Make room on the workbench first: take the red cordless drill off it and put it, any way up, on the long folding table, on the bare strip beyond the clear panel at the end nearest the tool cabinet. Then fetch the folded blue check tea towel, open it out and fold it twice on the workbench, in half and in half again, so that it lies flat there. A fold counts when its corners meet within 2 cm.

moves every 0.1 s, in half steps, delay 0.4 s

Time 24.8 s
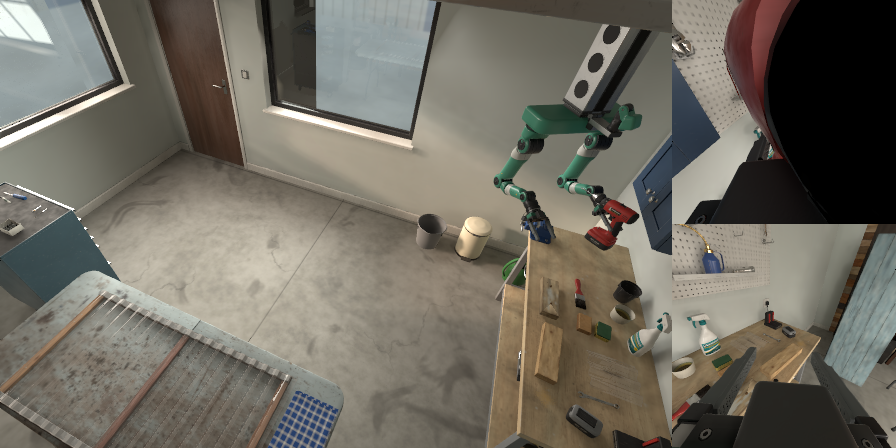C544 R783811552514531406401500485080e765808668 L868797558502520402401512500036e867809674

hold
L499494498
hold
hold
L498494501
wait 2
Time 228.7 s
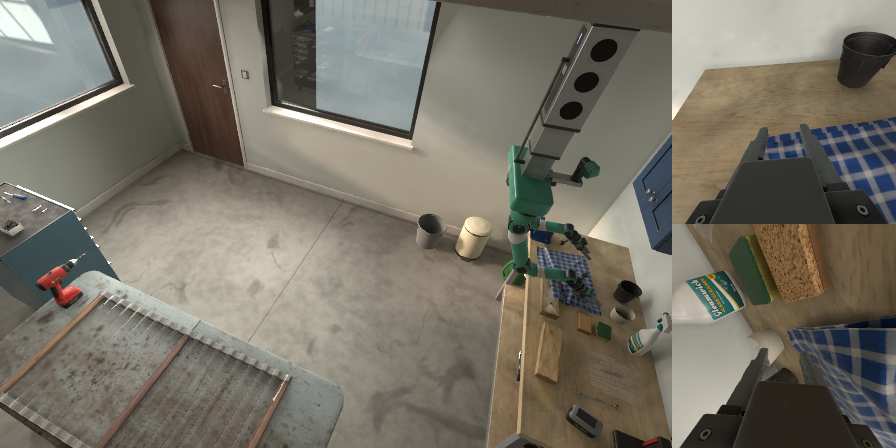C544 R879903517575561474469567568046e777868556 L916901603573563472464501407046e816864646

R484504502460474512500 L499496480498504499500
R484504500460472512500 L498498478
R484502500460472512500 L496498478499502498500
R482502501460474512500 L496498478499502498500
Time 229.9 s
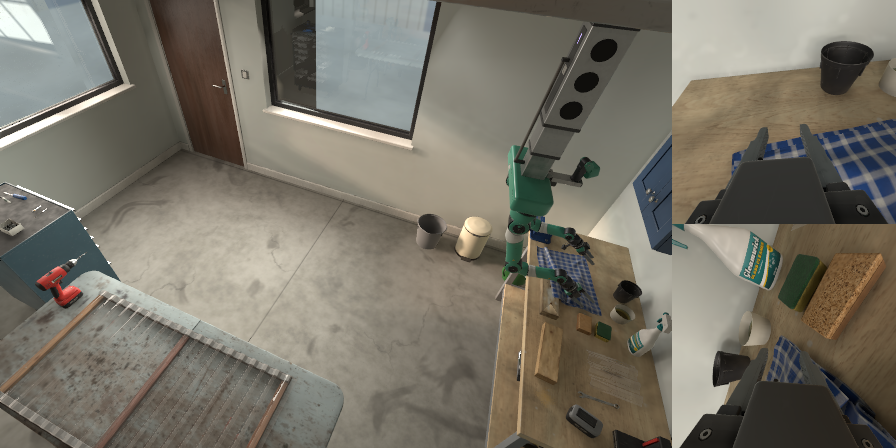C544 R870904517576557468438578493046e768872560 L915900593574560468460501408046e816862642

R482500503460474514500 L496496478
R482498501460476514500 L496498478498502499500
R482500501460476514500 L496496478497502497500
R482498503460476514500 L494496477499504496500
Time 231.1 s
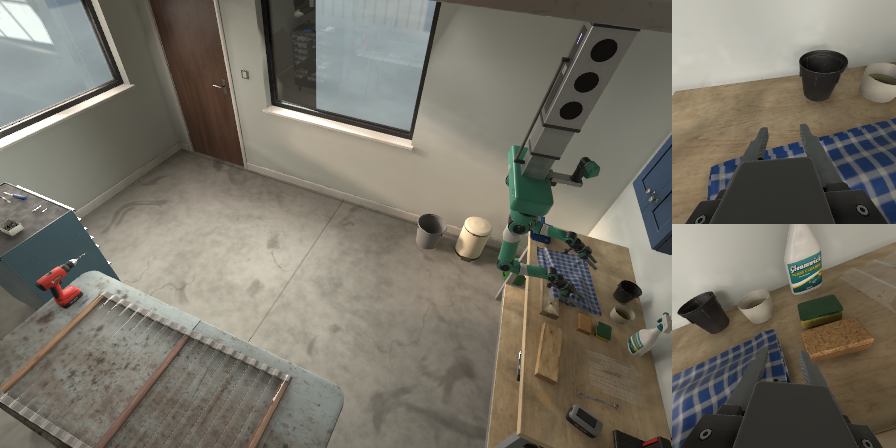C544 R861904518576552462442529424046e757874565 L913898581574557463455501411046e817861638

R482496503459478517500 L494498477
R482496503459478517500 L494496477499504496500
R482496503459478517500 L492496477
R482494503461478516500 L492496477497504497500
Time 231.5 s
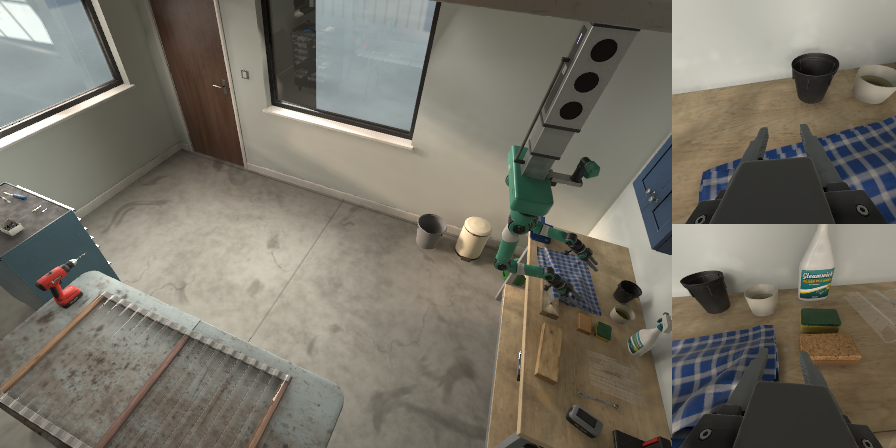C544 R859903519577551461450509414046e755874566 L912898578574556462453501412046e817860637

R482494503461478516500 L492498477
R482494503459478519500 L492498477498504499500
R482494503459478519500 L492496477499504498500
R483494505459478519500 L492496477499504498500
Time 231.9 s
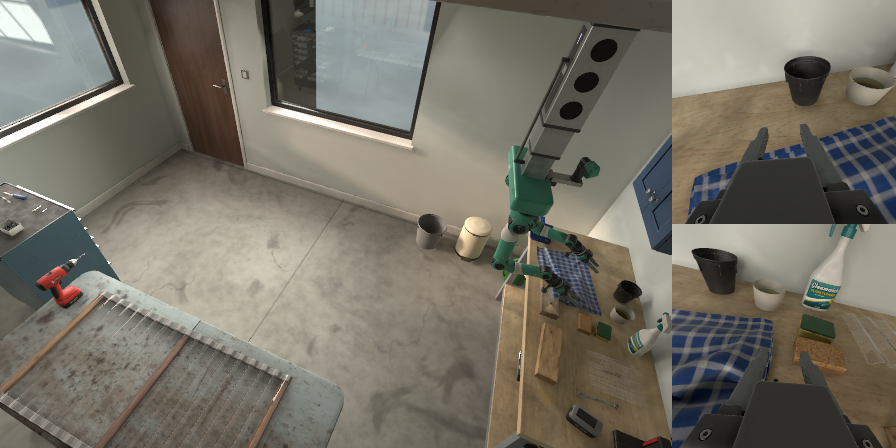C544 R856902519577549459462483409046e752875567 L911897574574554460452501412046e816860636

R482494503459478517500 L492496477499504498500
R482494503459478517500 L492496477
R480494503459480519500 L492496477499504498500
R482494503459480519500 L490496478499504498500
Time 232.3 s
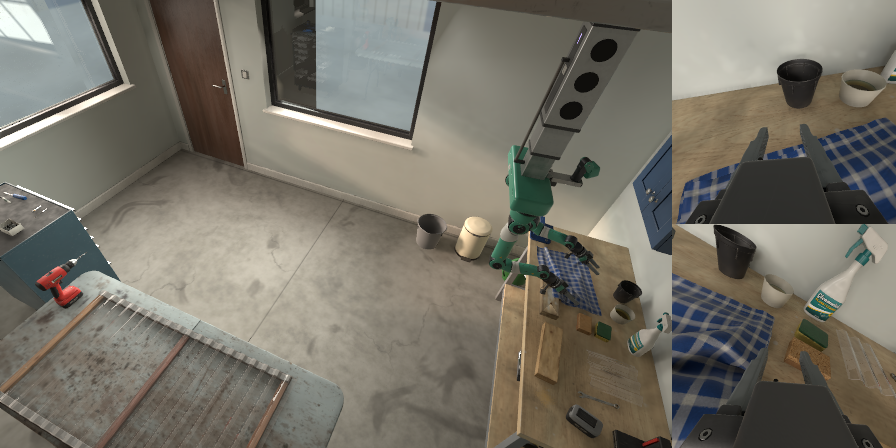C544 R853901520577547458476460412046e749875568 L910897571574553458450501413046e816859634

R483492505459480519500 L490496478498504499500
R483492505459480519500 L490496478498504499500
R483492505459480519500 L490496476498504499500
R483492505459480519500 L490496476499504498500
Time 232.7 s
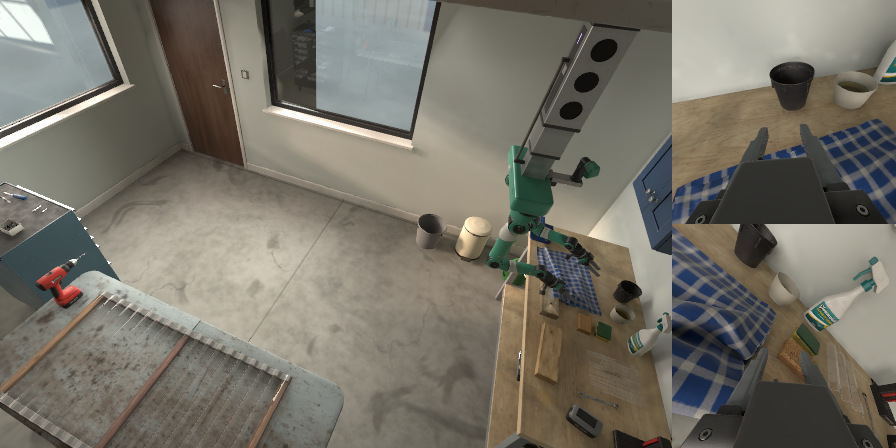C544 R849900520578545456494436423046e744874570 L908896566573552456448501415046e816858633

R482490503459480519500 L490498476499504498500
R482492503459480519500 L490498478499504498500
R482490503459480519500 L490496478498504499500
R483490505459480519500 L490496478498504499500
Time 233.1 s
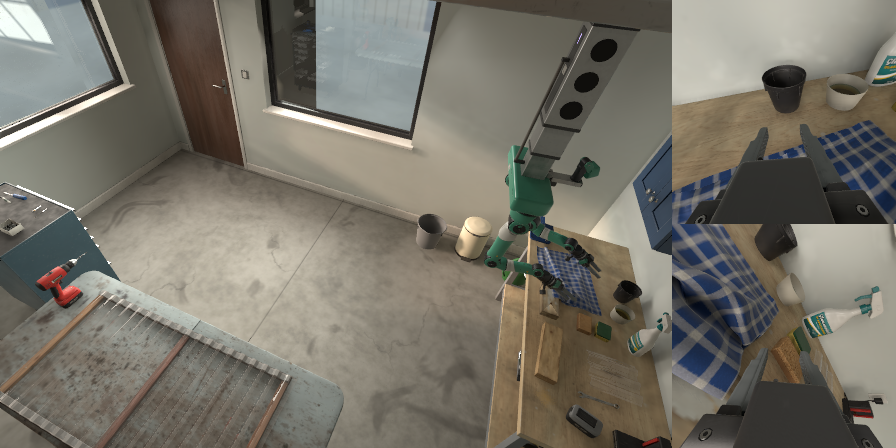C544 R847899521578543455510420440046e741874571 L906895563573551454446501416046e816858631

R483490505459482519500 L488496476498504499500
R483490505459482519500 L488496476499504498500
R483490505459482519500 L488496476499504498500
R483490505458482521500 L488496478499504498500
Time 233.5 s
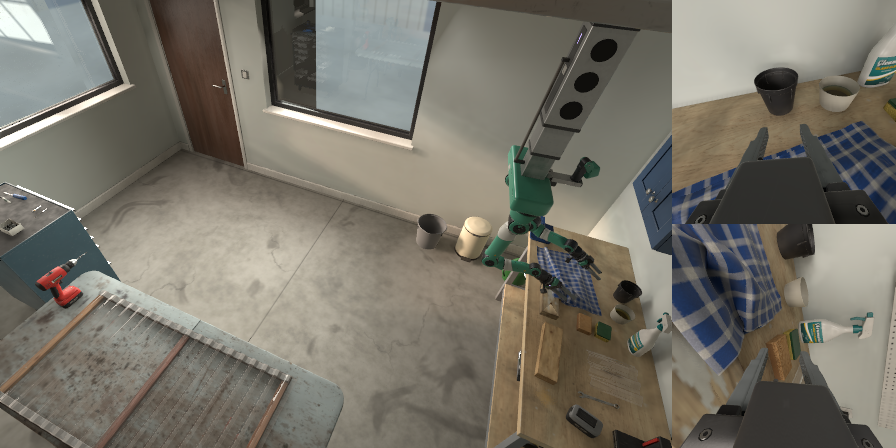C544 R844898522579541454523412459046e739874572 L905895559572550452445501417046e816857630

R483490505458482521500 L488496478498504499500
R483488505458482521500 L488496478498504499500
R483490505459482519500 L488496476498506499500
R483488505459482519500 L488496476
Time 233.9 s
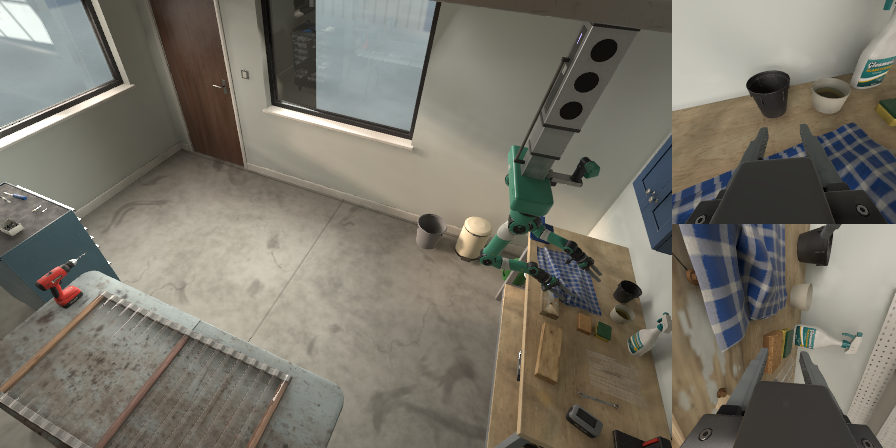C544 R841896522579539453537408486046e735873574 L903894555572549450443501418046e815857628

R483488505460482521500 L486496477499504498500
R483488505460482521500 L486496479499504496500
R483486505458482521500 L486496477497504497500
R483488505458484521500 L486496477498506499500
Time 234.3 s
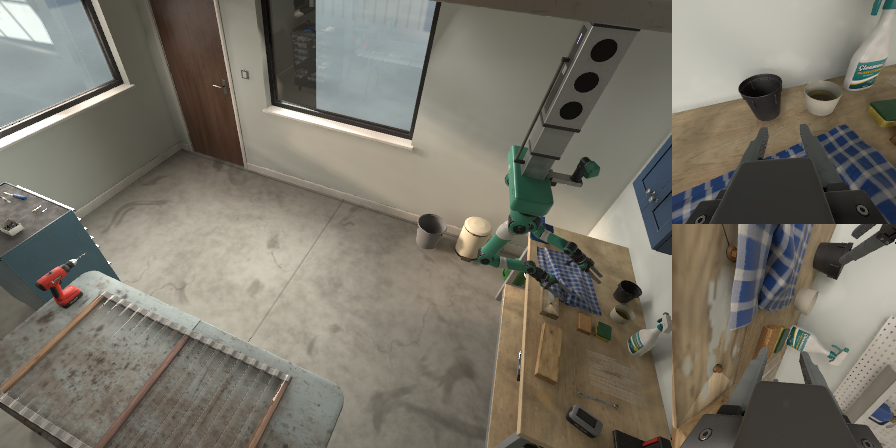C544 R838894523579537452547412509046e732873574 L901894552571548448441500420046e815856627

R483488505458484521500 L486496477
R485486504459484519500 L486496479499504498500
R483488506460484521500 L486496479498504499500
R485488504461484518500 L486496479498504499500
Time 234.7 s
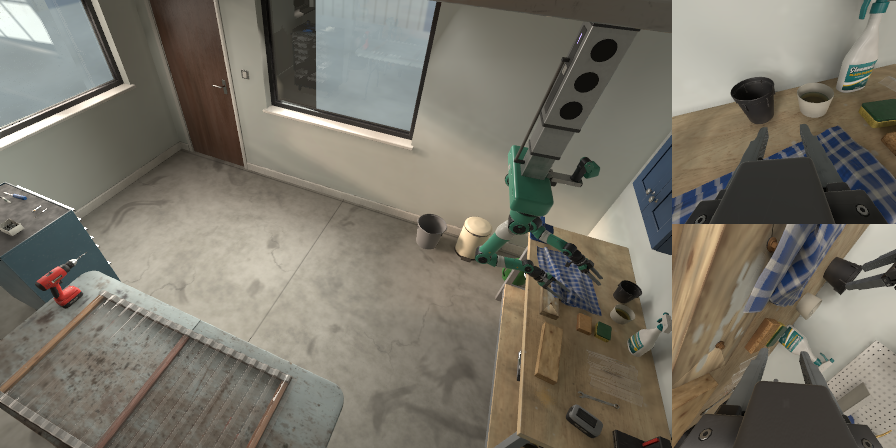C544 R835892524580536452555423534046e729872576 L899893548570546446439500421046e814856626

R489490505471488514500 L490496484
L496498491500502500500
hold
hold
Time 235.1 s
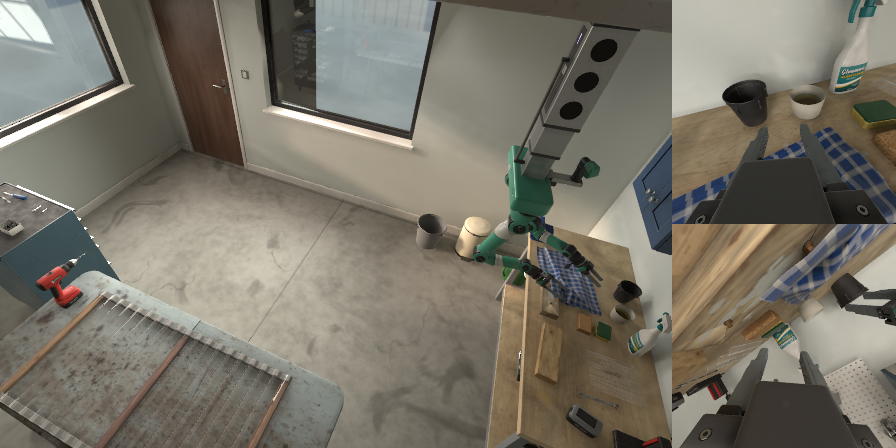C544 R832890525580533451559443557046e725870577 L896892544569545444437500423046e814855625

hold
hold
R494496502487496507500 L494500493499502498500
R490492503474490513500 L490498486
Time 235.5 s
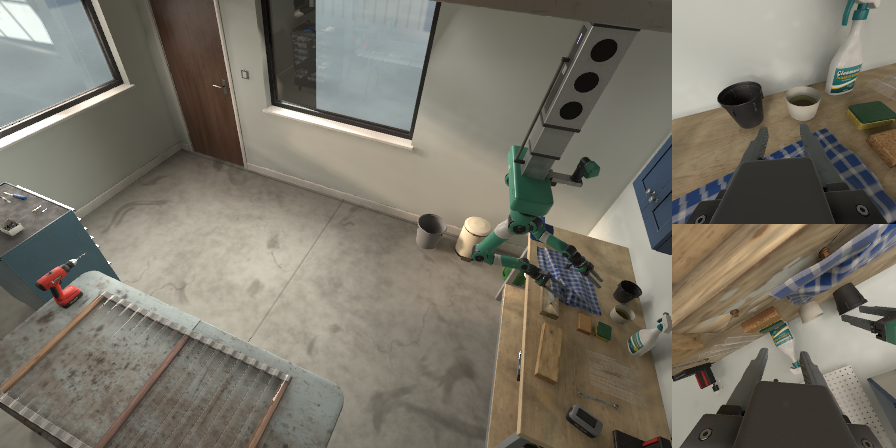C544 R831889525581532451559449563046e724870577 L896892543569545443436500423046e814855624

R485488504464486520500 L484498479498504499500
R483486505460486521500 L484496477498504499500
R483486505458486521500 L484496477498506499500
R485484506458486521500 L484496477
R485484506458484521500 L484496479499506498500
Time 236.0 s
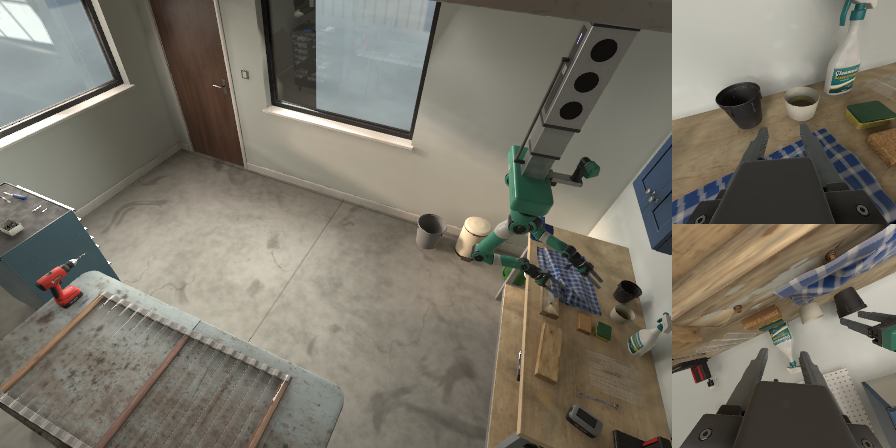C544 R831888525581532451559457568046e724870578 L895892542569545442435500424046e813855624

R485484506458484521500 L484496479
R485486504460486521500 L484494479498506499500
R485486504461488518500 L484494479
R488488503467490517500 L487496483498504499500
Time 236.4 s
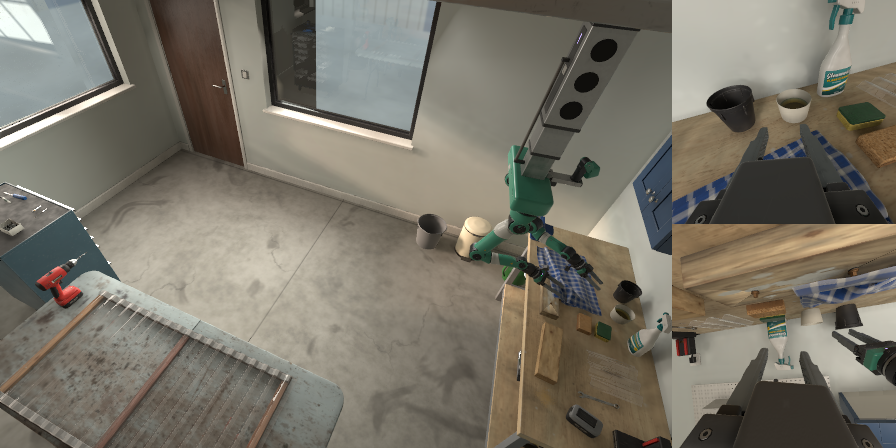C544 R827886526581530450556485582046e720868579 L892891538567543440433500426046e813854622

R491490504476492512500 L490498486
R495494503486494508500
L497500497
R500500500
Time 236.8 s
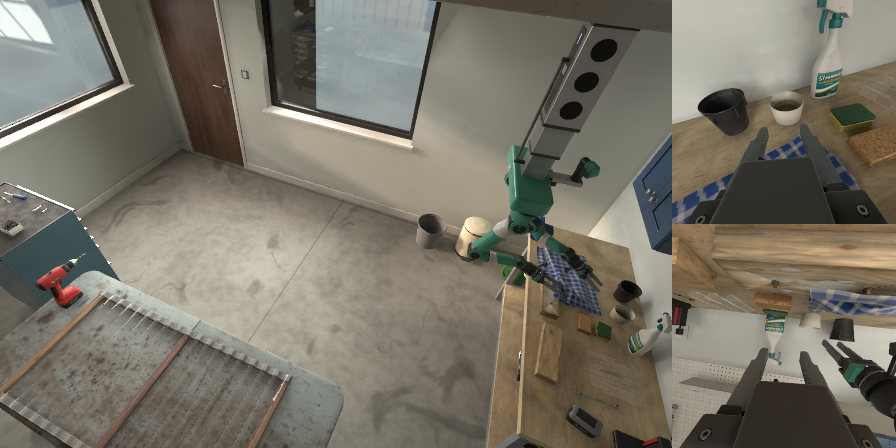C544 R825883527582528450550509586046e717867580 L889891534566542438431500427046e812853621

hold
hold
hold
L501500502
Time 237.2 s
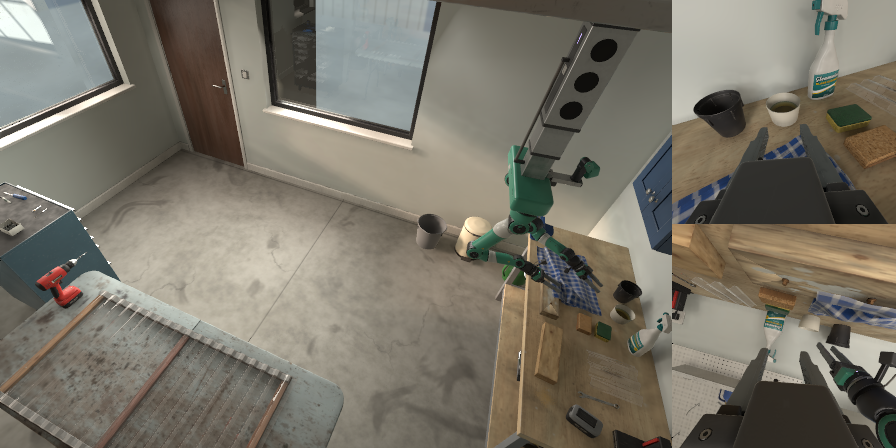C544 R824883528582528450547517587046e716866580 L889891533566542437431500428046e812853620

R502500501 L501500504 B500500499
R503500503 L504500507 B500499498
R506500507500498500500 L506500509 B500498497
R508500508 L507500513500498500500 B500498496
R509500510500498500500 L510500516 B500498495
R512500513500498500500 L511500520500496500500 B500498493
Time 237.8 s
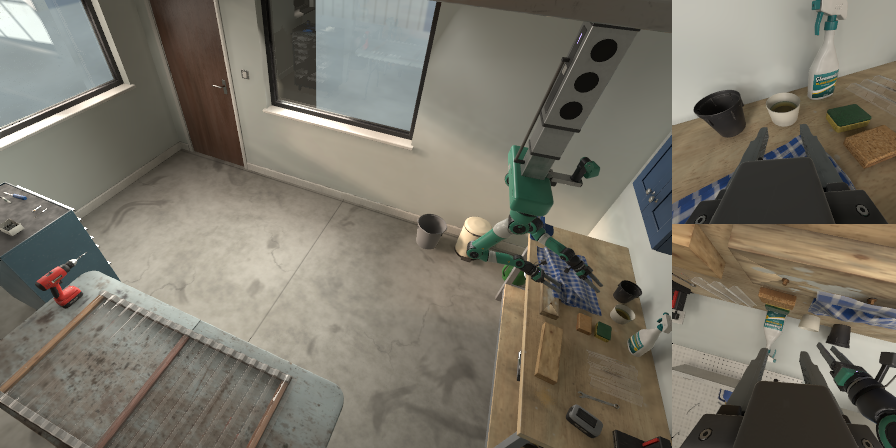C544 R824883527582527450547517586046e716866580 L888891534566542437431500428046e812853621

R512500515500496500500 L512500522 B500497492
R515500517500496500500 L513500526500496500500 B500496491
R517500518500494500500 L516500529500496500500 B500496491
R520500522 L519500532500494500500 B500495490
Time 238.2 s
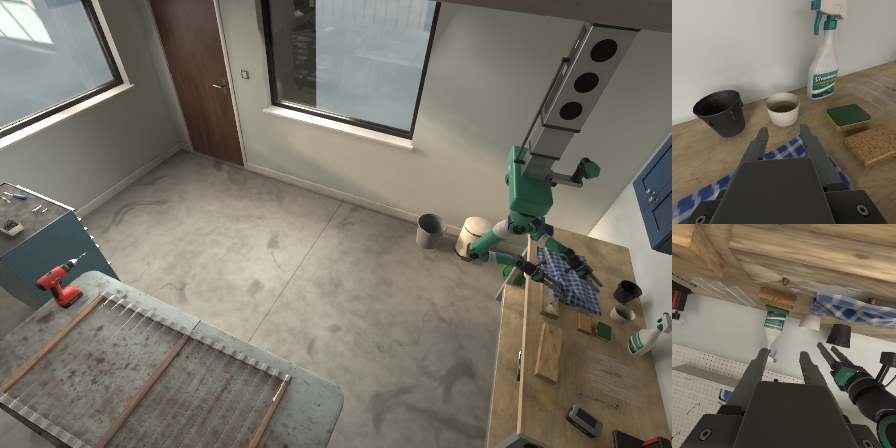C544 R824883527582527450548517586046e716867579 L889891533565542437430500428046e812854620

R523500523500494500500 L520500536500494500500 B500495489
R523500525500494500500 L520500538500494500500 B500495487
R524500527500492500500 L524500543500494500500 B499494486
R526500530500492500500 L527500547500492500500 B499494486
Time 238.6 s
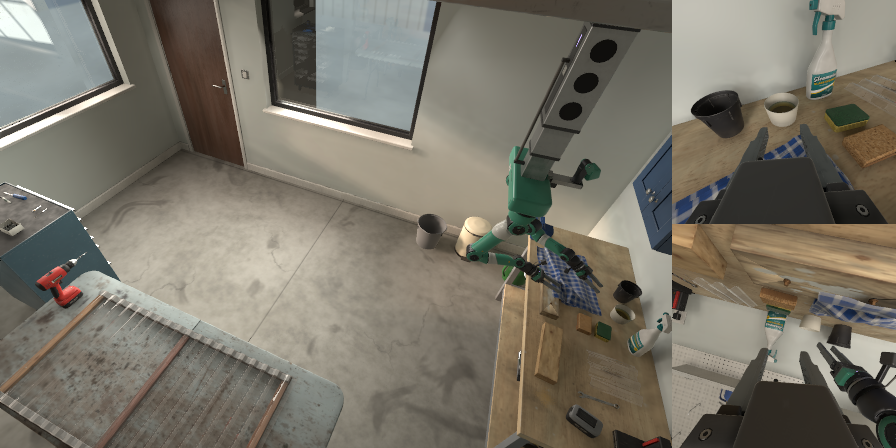C544 R824883527582527449548517586046e715867576 L888891533565542437430500428046e811856620

R527500532500492500500 L527500547500492500500 B500493485
R532500535500492500500 L530498550500492500500 B500493484
R532500535500492500500 L531500554500492500500 B500493483
R532500537500492500500 L530500558500490500500 B500493482
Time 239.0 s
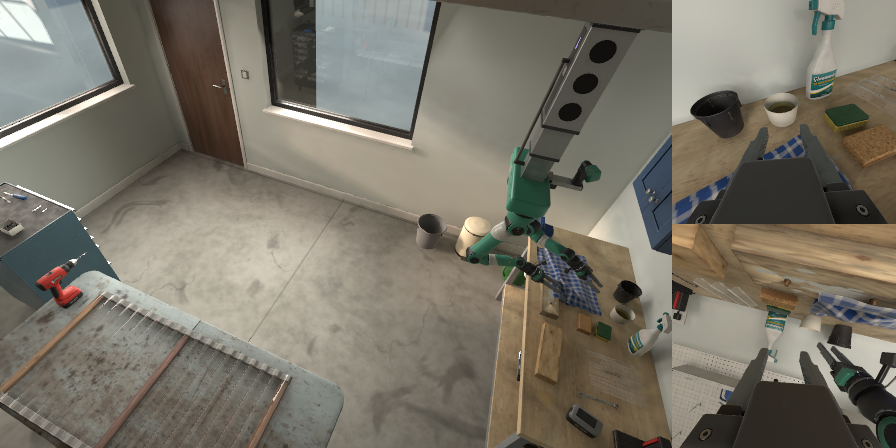C544 R824883527582527449548517586046e714868572 L888891533565542436430500429046e811858620

R535500540500490500500 L533500562500490500500 B500492481
R537500540500490500500 L534500561500490500500 B500491480
R538500542500490500500 L535500563500490500500 B499491480
R538500544500490500500 L536500567500490500500 B499491479
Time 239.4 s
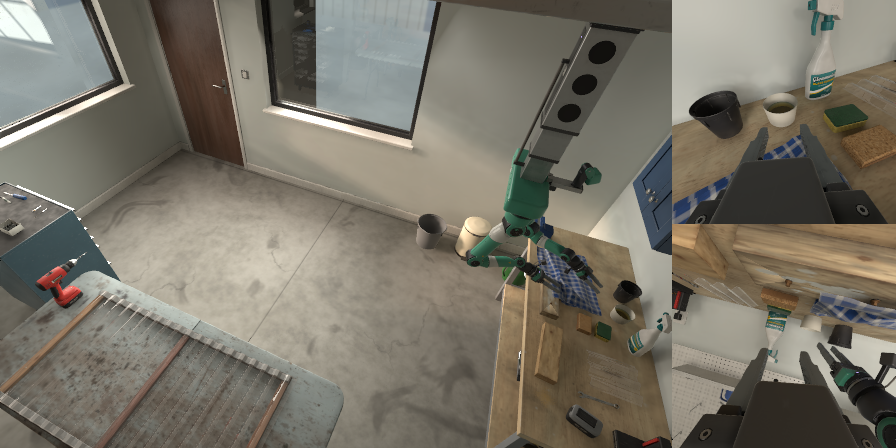C544 R824883527581527449548517586046e713870567 L888891532565542436430500429046e810861619

R539500546500488500500 L536500569500488500500 B500491479
R541500545500488500500 L539500570500488500500 B500491478
R543500547500488500500 L541500572500488500500 B500490477
R544500551500488500500 L540500574500488500500 B499490477
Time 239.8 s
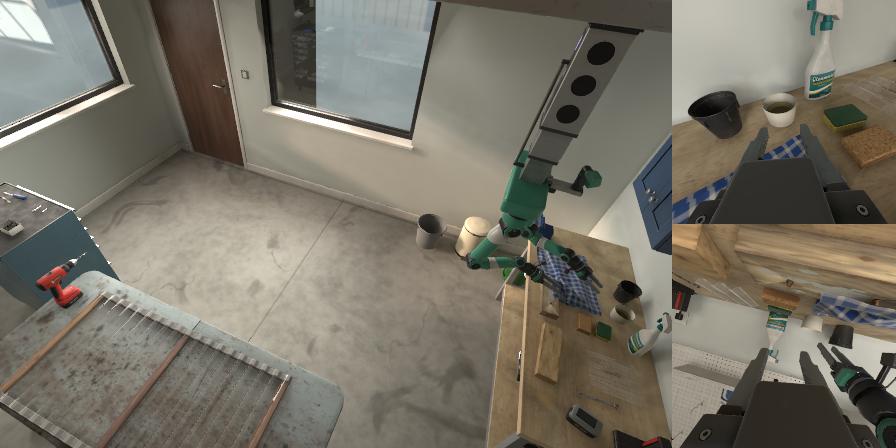C544 R823883526581527449549517586046e713871564 L887890532564542436430500429046e809863619

R544500551500488500500 L540500576500488500500 B499490477
R545500553500488500500 L543500578500488500500 B500490476
R545500553502488499500 L543500580500488500500 B500489475
R547500552500488500500 L545500579500488500500 B500489475
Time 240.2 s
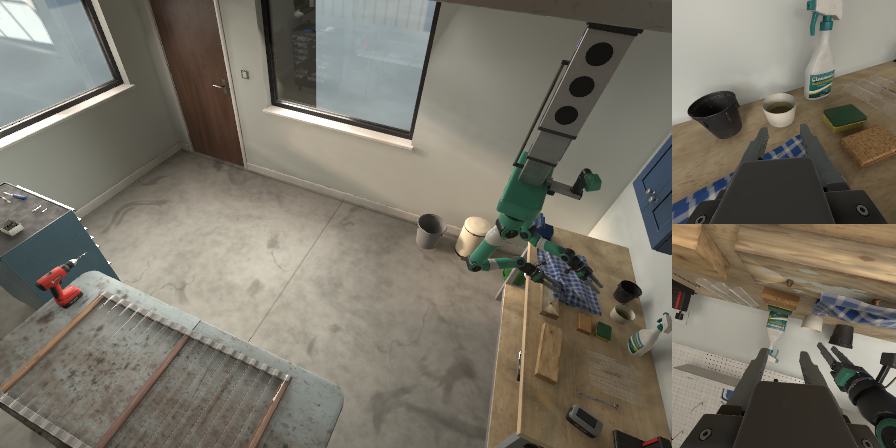C544 R823883526581527448549517586046e712872561 L887890532564542436430500429046e808866617

R547500554500486500500 L544500582500486500500 B499489475
R548500556500486500500 L544502584500486500500 B499489474
R549500555500486500500 L546500583499486498500 B499489474
R549500553500486500500 L544500584500486500500 B500489474
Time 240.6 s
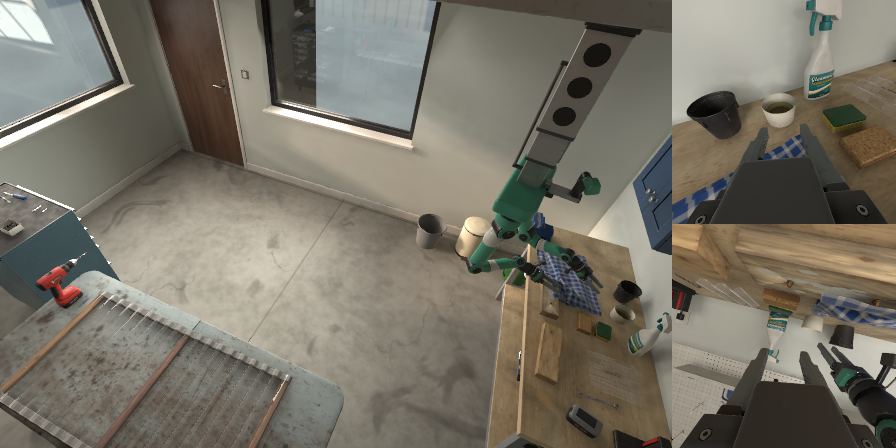C544 R823883526581527448549517585046e712873558 L887890531564542436429499429046e806868616

R549500555500486500500 L546500583500486500500 B500489474
R549500555500486500500 L547500585500486500500 B500489474
R548500556500486500500 L546500583500486500500 B499489474
R549500555502486499500 L547500585502486499500 B499489473
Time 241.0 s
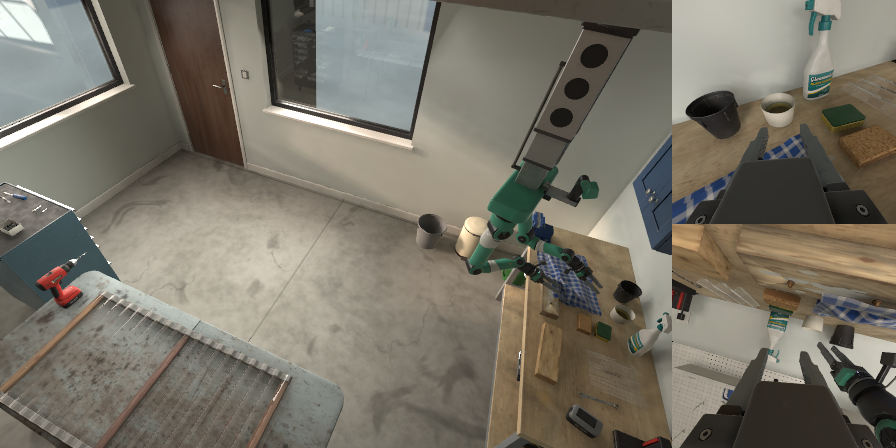C544 R823883526581527448549517585046e712874557 L887891531564542436429500429046e804869614

R550500557502486499500 L547500585500486500500 B500488473
R549500555500486500500 L547500585500488500500 B500488474
R549500555500486500500 L546500583500488500500 B500489474
R548500556500486500500 L545500585500486500500 B499489474
